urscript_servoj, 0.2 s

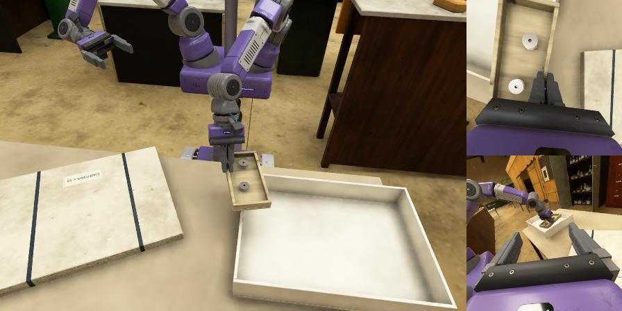R joints 45 18 -4 110 65 89 46, 403 -307 358, 52 85 -7, 84 -53 -15, 94. L joints -14 57 -1 74 133 -40 58, 642 70 164, 39 10 -91, 25 -97 0, 8. Torso joints 227. Camera 1249 134 763, -74 -6 -67, -11 99 3
servoj([0.7893, 0.3200, -0.0783, 1.9245, 1.1407, 1.5574, 0.8030]) # right
rq_move(0) # right
servoj([-0.2463, 0.9953, -0.0202, 1.2856, 2.3258, -0.7058, 1.0177]) # left
rq_move(234) # left
set_torso([0.227])

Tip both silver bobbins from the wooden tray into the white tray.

servoj([0.7903, 0.3201, -0.0788, 1.9241, 1.1402, 1.5588, 0.8027]) # right
servoj([-0.2057, 0.9738, -0.0204, 1.2875, 2.3247, -0.7110, 0.9959]) # left
rq_move(255) # left
